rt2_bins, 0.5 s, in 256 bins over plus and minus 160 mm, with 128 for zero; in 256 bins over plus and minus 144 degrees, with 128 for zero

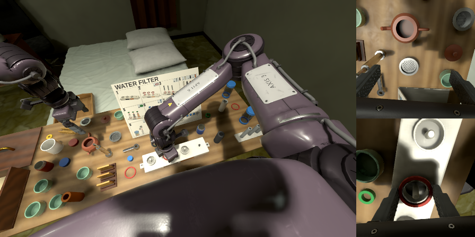R 306 -30 836, 0 0 -100, -96 -29 0, 53. L 525 284 965, 0 0 -100, 100 -4 0, 110. Base. Camera 122 -20 1428, 51 -17 -84, -31 -95 0

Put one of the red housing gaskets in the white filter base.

0 128 128 116 128 128 133 144 128 128 128 128 128 128 0 128 128 128
